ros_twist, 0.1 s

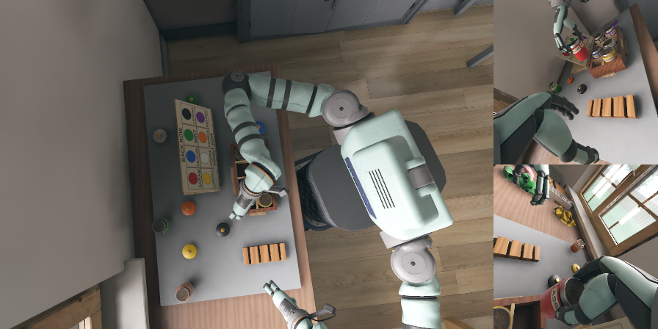R 481 -76 185, 2 0 -100, 87 50 1, 43, tips 13 10 104, 18 66 105, 3 66 105. L 474 200 165, 0 0 -100, -50 86 0, 59, tips 12 -3 104, 18 -75 105, 3 -75 105. Base. Camera 469 -70 1105, -5 -13 -99, -93 38 0

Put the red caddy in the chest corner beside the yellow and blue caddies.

right_twist: {linear: {x: -0.039, y: -0.011, z: -0.095}, angular: {x: 0.00, y: 0.00, z: 0.00}}
right_gripper: {position: 0.028}
right_thumb: {thumb_x: 0.000, thumb_y: 0.000, thumb_z: 0.000}
right_index: {index_x: 0.000, index_y: 0.000, index_z: 0.000}
right_middle: {middle_x: 0.000, middle_y: 0.000, middle_z: 0.000}
left_twist: {linear: {x: 0.000, y: 0.000, z: 0.000}, angular: {x: 0.00, y: 0.00, z: 0.00}}
left_gripper: {position: 0.060}
left_thumb: {thumb_x: 0.000, thumb_y: 0.000, thumb_z: 0.000}
left_index: {index_x: 0.000, index_y: 0.000, index_z: 0.000}
left_middle: {middle_x: 0.000, middle_y: 0.000, middle_z: 0.000}
cmd_vel: {linear: {x: 0.000, y: 0.000}, angular: {z: 0.00}}
